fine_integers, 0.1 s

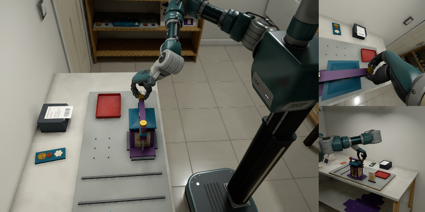R 497 -166 234, 1 1 -100, 78 -62 0, 18, tips 15 31 124, 24 63 125, 6 64 125, -10 41 62, -21 39 56. Base. Camera 609 552 916, -18 -68 -71, -98 20 6
49712,-16574,23393,-28241,-13575,-199,1769,1547,3081,12397,2364,6300,12541,580,6399,12508,-972,4058,6227,-2087,3935,5624,0,0,0

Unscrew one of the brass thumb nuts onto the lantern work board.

49602,-16693,23437,-23689,-20537,-74,323,1662,4846,11826,2196,5286,12238,626,5353,12142,-972,4058,5927,-2046,4010,5478,3,-4,0
